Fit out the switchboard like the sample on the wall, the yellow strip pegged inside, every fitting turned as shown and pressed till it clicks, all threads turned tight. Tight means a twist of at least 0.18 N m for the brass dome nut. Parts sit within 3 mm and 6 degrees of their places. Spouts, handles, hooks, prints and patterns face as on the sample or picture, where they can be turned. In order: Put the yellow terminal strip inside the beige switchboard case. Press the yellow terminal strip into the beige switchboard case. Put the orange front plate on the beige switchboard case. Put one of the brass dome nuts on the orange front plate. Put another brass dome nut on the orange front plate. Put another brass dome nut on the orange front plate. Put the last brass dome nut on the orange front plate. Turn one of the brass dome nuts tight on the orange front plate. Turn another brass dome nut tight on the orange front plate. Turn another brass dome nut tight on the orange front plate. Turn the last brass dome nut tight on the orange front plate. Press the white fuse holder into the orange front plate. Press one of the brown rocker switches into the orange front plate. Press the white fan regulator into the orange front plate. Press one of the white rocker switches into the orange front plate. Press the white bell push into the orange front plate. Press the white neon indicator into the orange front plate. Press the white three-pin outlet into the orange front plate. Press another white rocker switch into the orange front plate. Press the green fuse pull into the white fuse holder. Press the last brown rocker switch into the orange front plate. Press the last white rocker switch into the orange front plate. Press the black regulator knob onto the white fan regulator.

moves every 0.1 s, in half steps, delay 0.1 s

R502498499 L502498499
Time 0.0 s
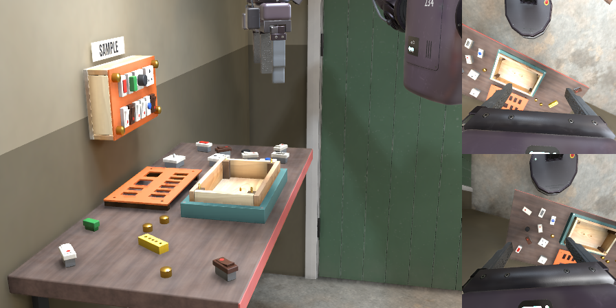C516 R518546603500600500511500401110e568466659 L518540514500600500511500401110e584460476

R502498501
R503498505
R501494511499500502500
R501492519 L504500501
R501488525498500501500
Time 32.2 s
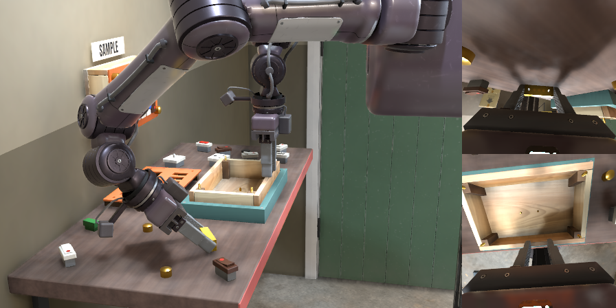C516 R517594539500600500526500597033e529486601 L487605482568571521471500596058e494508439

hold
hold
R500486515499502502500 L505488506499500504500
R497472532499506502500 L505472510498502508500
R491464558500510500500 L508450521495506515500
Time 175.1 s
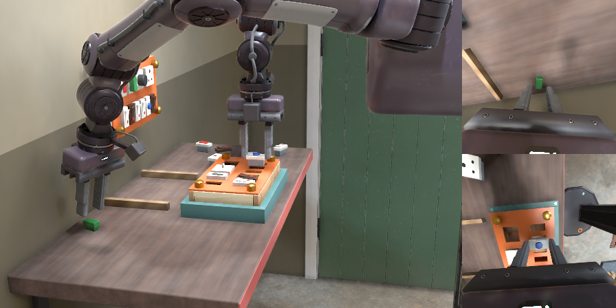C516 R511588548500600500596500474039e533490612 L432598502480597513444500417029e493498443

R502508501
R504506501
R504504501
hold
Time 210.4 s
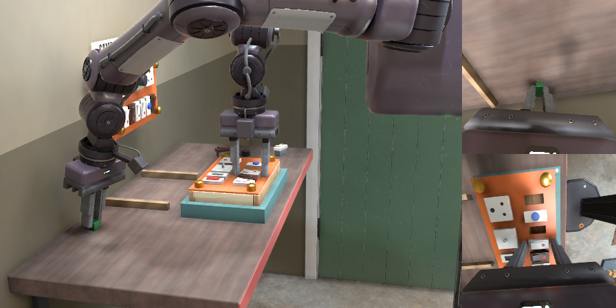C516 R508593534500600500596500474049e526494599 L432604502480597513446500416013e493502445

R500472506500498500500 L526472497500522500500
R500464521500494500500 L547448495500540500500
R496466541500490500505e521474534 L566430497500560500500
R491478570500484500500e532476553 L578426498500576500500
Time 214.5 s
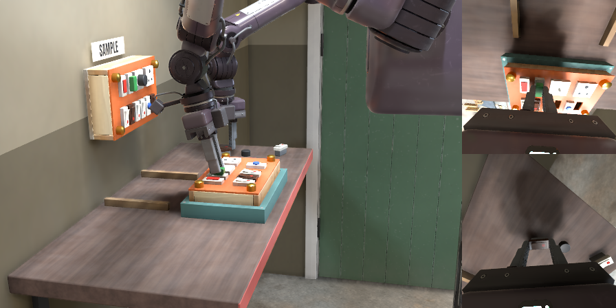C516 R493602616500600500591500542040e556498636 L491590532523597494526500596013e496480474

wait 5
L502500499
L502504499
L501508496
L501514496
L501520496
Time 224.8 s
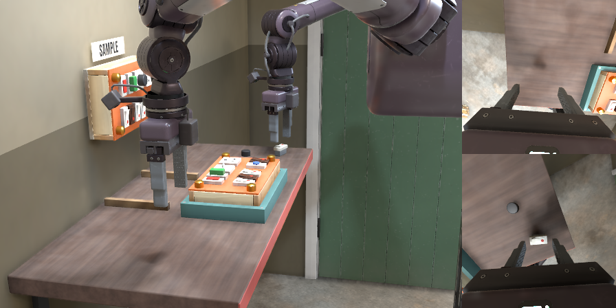C516 R530596618500600500557500582054e593503648 L474579469500600500526500596079e515488412

hold
hold
R501498498
R501498496
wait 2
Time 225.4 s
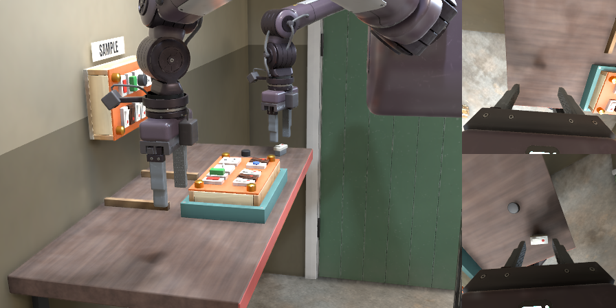C516 R530596617500600500557500582054e592503648 L474579469500600500526500596079e515488412

hold
R502504499
R502510499
R502518499500498500500
R504524501
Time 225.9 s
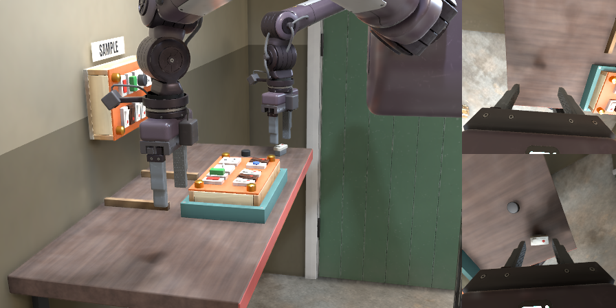C516 R530598617500600500557500582054e592503648 L474579469500600500526500596079e515488412

R502522501e495512503
R502514499
hold
hold
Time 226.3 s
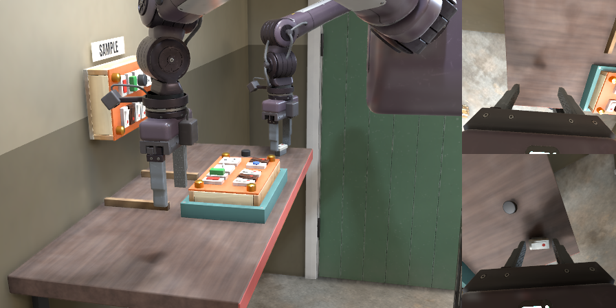C516 R530602617500600500557500582054e591505648 L474579469500600500526500596079e515487412

R502498501500500500460
R502498501500500500460
R502498499500500500460
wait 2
R500500500500500500460
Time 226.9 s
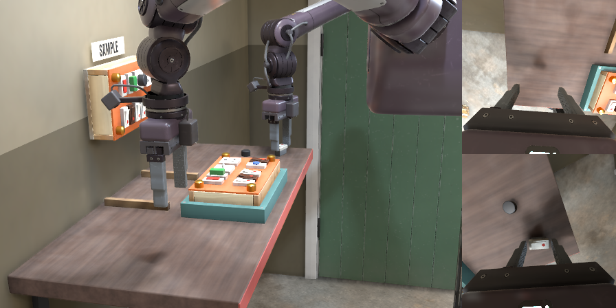C516 R530602617500600500557500582043e591505648 L474579469500600500526500596079e515487412

R500500500500500500490
R502500499500500500490
R502500499500500500490
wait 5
R500488487500506500500
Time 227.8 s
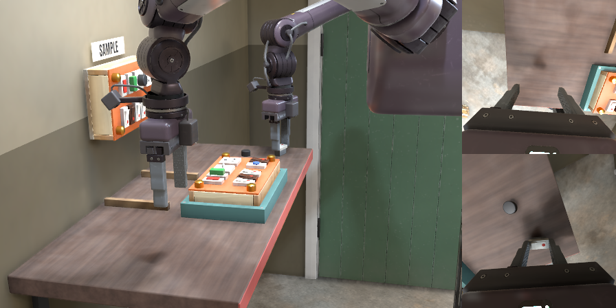C516 R530602617500600500557500582039e591505648 L474579469500600500526500596079e515487412

R494470471500514500500
R487446446502524501500
R479428423500534500500
R474428400500544500500
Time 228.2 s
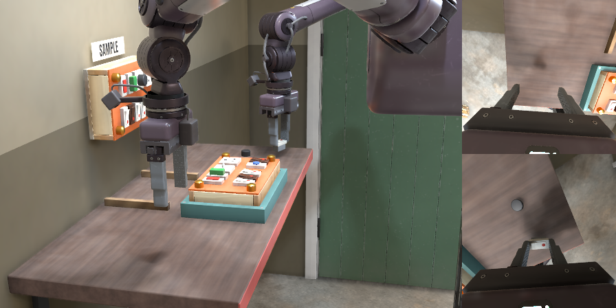C516 R528596611500600500565500576039e587503647 L474579469500600500526500596079e515487412

R471440387500552500500e401444468
R470462384500554500500e391440453
R472482385498554499500e390444436
R472494383498554499500e393462430
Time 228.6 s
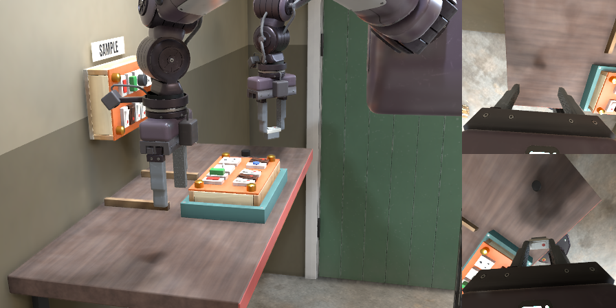C516 R522583588500600501588500547039e567492640 L474579469500600500526500596079e515487412

R472498385499554502500e397484425
R472500385499554502500e405500421
R473500388498554501500e417502415
R476500399498548499500e434490413
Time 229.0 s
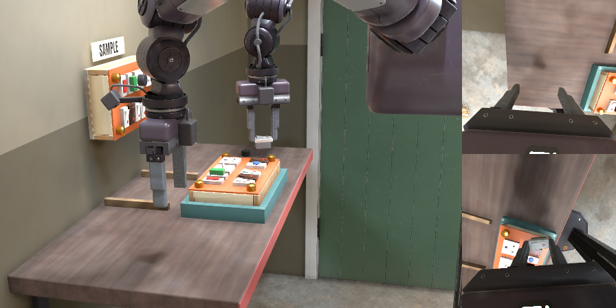C516 R515583562500600501600500509039e544486624 L474579469500600500526500596079e515487412

R479500416500540500500e448490422
R486506442499530502500e466502446
R493512467498518501500
R498508487
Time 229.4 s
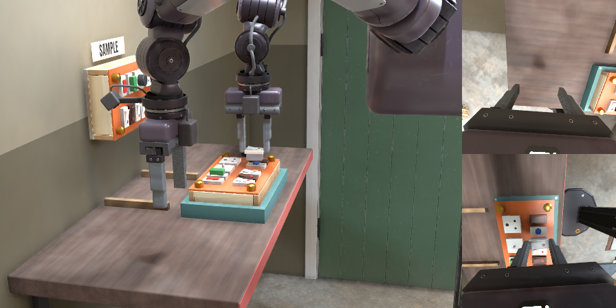C516 R510584543500600501598500478039e532485607 L474580469500600500526500596079e515487412

R501502498500502500500
hold
hold
hold
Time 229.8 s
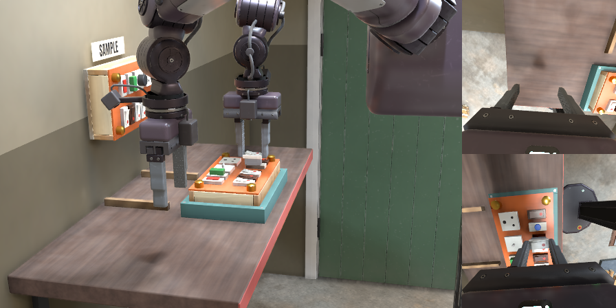C516 R509585541500600500597500474039e531487605 L474579469500600500527500596079e515487412

hold
R503498505
hold
hold
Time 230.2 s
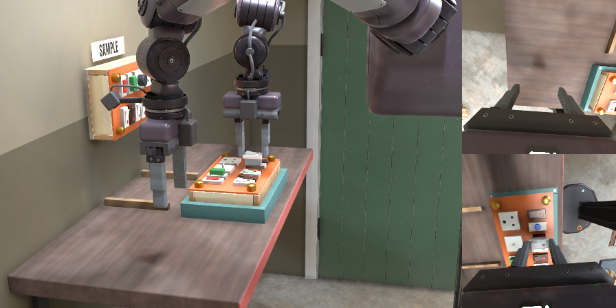C516 R509585541500600500597500475039e531486605 L474579469500600500526500596079e515487412

hold
R502504501499502502500
R502508501
R504512501
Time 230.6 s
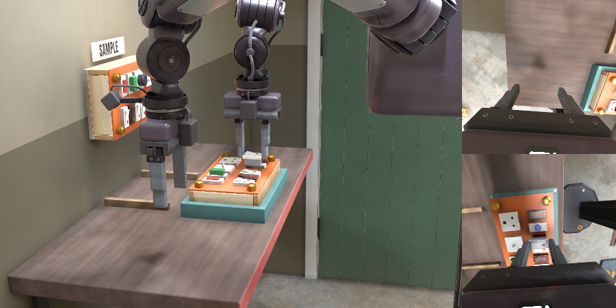C516 R509585541500600500596501474039e531487606 L474579469500600500526500596079e515487412

R504514501
R502514501
R502512501
R504508501500502500500
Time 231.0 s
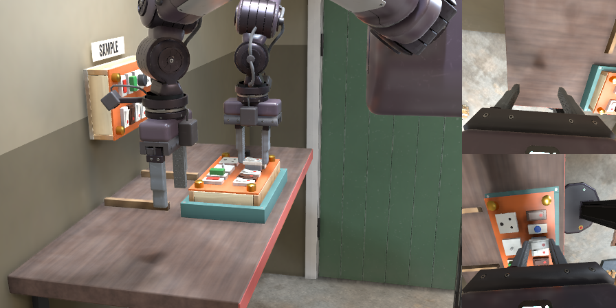C516 R509589541499600500596501474039e530489605 L474579469500600500526500596079e515487412

R503506503
R501502502500500500500
hold
hold
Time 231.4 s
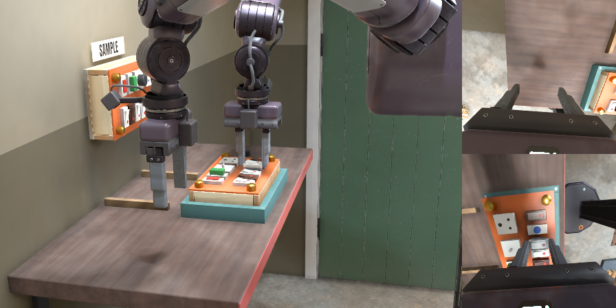C516 R509590541500600500596500473039e530490605 L474579469500600500526500596079e515487412

R501504502
R501510502
R503516503
R503522503
R504526501
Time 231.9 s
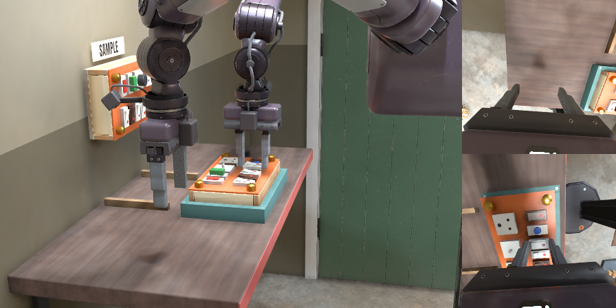C516 R509591541499600500596501473039e529490605 L474579469500600500526500596079e515487412

R504530501
R503530503
R503530503
hold
